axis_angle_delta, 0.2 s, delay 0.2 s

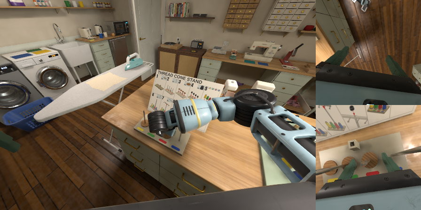R 481 -92 71, 40 -30 -87, -59 -81 0, 76. L 281 396 311, 0 0 -100, -43 90 0, 110. Base. Camera 146 -8 566, 74 -7 -67, -10 -100 0

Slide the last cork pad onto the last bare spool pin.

right position: -0.3 -1.8 9.3; rotation: 0.06 -0.03 -1.00 1.3
left position: 0.0 0.0 0.0
